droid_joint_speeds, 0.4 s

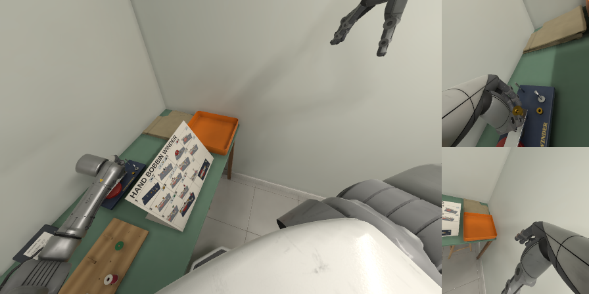R joints -28 91 75 113 101 -98 20, 383 -583 616, 0 0 -100, 100 0 0, 104, tips 9 -10 133, 25 112 135, 7 113 135, -11 113 131. L joints 31 27 -33 82 16 -64 39, 728 250 64, 0 1 -100, -100 -3 0, 17, tips 16 -34 134, 26 -67 135, 6 -67 134, -11 -45 63. Torso joints 841. Base. Camera 122 -36 737, 59 -29 -76, -45 -90 0

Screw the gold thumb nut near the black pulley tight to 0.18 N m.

[0.00, 0.00, 0.01, 0.00, 0.00, -0.01, 0.00, 0.00, 0.000, 0.000, 0.000, 0.000, 0.000, 0.000, 0.000, 0.000, 0.000, 0.000, 0.000, 0.000, 0.02, 0.10, -0.04, 0.03, 0.26, 0.12, -0.33, 0.97, -0.004, 0.028, 0.011, 0.002, -0.012, 0.004, 0.000, -0.012, 0.005, -0.003, -0.003, -0.004, 0.000, 0.000, 0.000, 0.000]
